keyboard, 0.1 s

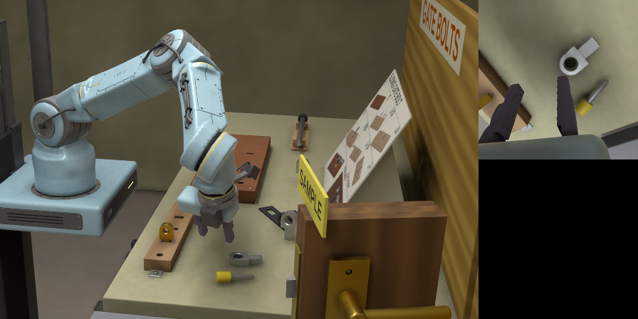R -11 549 1110, 16 93 32, 89 0 -45, 44. Camera 610, 1 34 94, 100 -2 0

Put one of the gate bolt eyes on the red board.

> d1 f1 i2 e3 l1
